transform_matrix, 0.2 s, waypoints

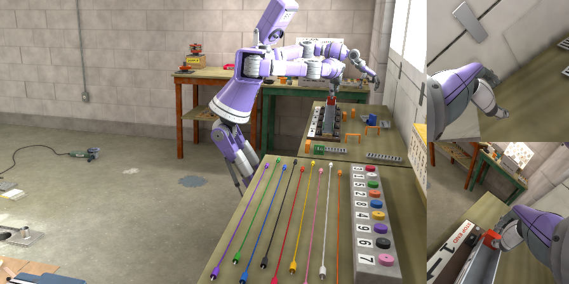R 454 298 980, 0 0 -100, -3 100 0, 10, tips 15 34 124, 24 59 125, 7 59 125, -10 43 56. L 663 400 1031, 0 0 -100, -100 8 0, 67, tips 15 -6 124, 24 -88 126, 6 -88 126, -10 -40 66. Base. Camera 485 -2306 1499, -28 91 -31, 96 29 0
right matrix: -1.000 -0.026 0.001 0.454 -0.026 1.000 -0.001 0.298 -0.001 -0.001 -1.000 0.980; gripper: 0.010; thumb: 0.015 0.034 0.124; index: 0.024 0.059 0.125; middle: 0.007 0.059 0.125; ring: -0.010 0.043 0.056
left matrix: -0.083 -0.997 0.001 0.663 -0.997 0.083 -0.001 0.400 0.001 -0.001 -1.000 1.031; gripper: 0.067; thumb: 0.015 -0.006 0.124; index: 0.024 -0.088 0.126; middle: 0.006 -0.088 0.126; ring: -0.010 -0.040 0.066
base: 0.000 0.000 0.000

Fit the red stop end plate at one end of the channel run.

right matrix: -1.000 -0.026 0.001 0.454 -0.026 1.000 -0.001 0.301 -0.001 -0.001 -1.000 0.979; gripper: 0.000; thumb: 0.016 0.051 0.118; index: 0.022 0.050 0.122; middle: 0.006 0.049 0.120
left gripper: 0.068
